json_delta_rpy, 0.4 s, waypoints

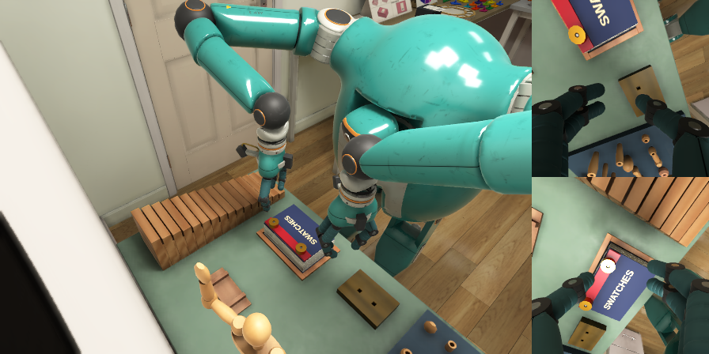R 329 -121 900, 0 0 -100, -84 -54 0, 59, tips 0 -38 145, 12 38 146, -12 38 146. L 313 94 911, 0 1 -100, -88 48 1, 34, tips 0 26 146, 12 -25 147, -12 -25 146. Base. Camera 678 306 1472, -45 -58 -68, -78 62 -1

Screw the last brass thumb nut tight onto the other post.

{"right": {"position": {"x": -14.2, "y": -24.9, "z": 7.0}, "rotation": {"roll": 0.0, "pitch": 0.2, "yaw": -19.3}, "grip": 0.48, "thumb": {"thumb_x": 0.0, "thumb_y": 0.1, "thumb_z": -0.2}, "index": {"index_x": 0.0, "index_y": 0.5, "index_z": 0.1}, "middle": {"middle_x": 0.0, "middle_y": 0.3, "middle_z": -0.1}}, "left": {"position": {"x": -0.3, "y": 0.1, "z": -0.8}, "rotation": {"roll": 0.0, "pitch": 0.1, "yaw": 0.0}, "thumb": {"thumb_x": 0.0, "thumb_y": -0.2, "thumb_z": 0.1}, "index": {"index_x": 0.0, "index_y": -0.2, "index_z": 0.0}, "middle": {"middle_x": 0.0, "middle_y": -0.2, "middle_z": 0.5}}, "base": {"forward": -0.1, "left": 0.0, "turn_left": 0.0}}
